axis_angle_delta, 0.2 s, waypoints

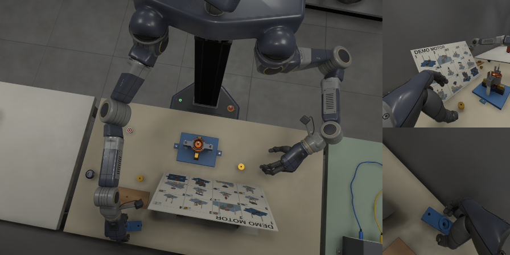R 744 -217 892, 0 0 -100, 98 22 0, 54, tips 15 12 124, 24 81 125, 6 81 125, -10 40 66, -22 39 60. L 397 286 1012, 6 -62 -78, -89 33 -32, 72, tips 15 -3 125, 23 -90 125, 6 -90 126, -10 -41 66, -21 -39 60. Base. Camera 603 33 2010, -27 -6 -96, -18 98 -1

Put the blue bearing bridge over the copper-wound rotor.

right position: 0.0 0.0 -0.2; gripper: 5.4; thumb: 0.0 0.0 0.0; index: 0.0 -0.1 0.0; middle: 0.0 0.1 0.0; ring: 0.0 0.0 0.0; little: 0.0 0.0 0.0
left position: 0.0 0.0 0.0; thumb: 0.0 0.1 0.0; middle: 0.0 0.0 0.0; ring: 0.0 0.0 0.0; little: 0.0 0.0 0.0
base: 0.0 0.0 0.0
